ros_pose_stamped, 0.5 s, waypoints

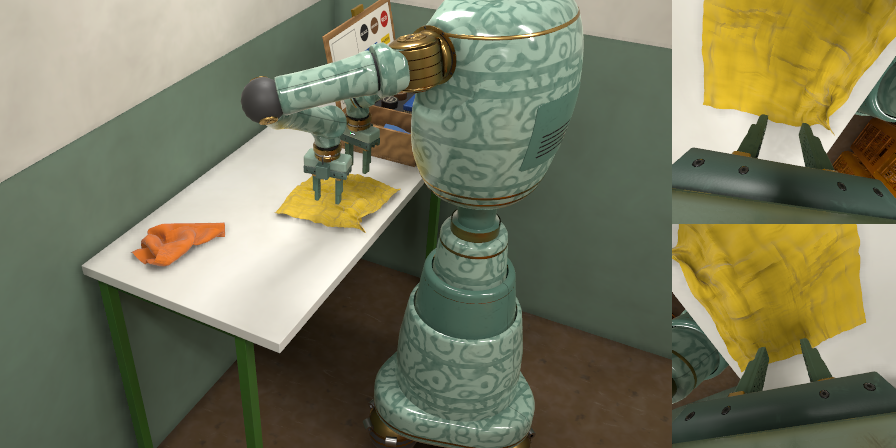R 342 74 74, 0 0 -100, 100 6 0, 45. L 289 245 76, 0 0 -100, -91 -41 0, 45. Base. Camera -802 1359 1075, 57 -59 -57, -72 -69 0
right_pose: {position: {x: 0.3417, y: 0.0738, z: 0.0736}, orientation: {x: -0.686, y: -0.728, z: 0.002, w: 0.001}}
right_gripper: {position: 0.0450}
left_pose: {position: {x: 0.2889, y: 0.2451, z: 0.0756}, orientation: {x: 0.840, y: -0.542, z: 0.003, w: 0.001}}
left_gripper: {position: 0.0446}
base: {forward: 0.0000, left: 0.0000, turn_left: 0.000}

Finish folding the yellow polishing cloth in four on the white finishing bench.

right_pose: {position: {x: 0.3549, y: 0.0767, z: 0.0756}, orientation: {x: -0.611, y: -0.792, z: 0.005, w: 0.002}}
left_pose: {position: {x: 0.3035, y: 0.2476, z: 0.0777}, orientation: {x: 0.796, y: -0.606, z: 0.001, w: -0.002}}
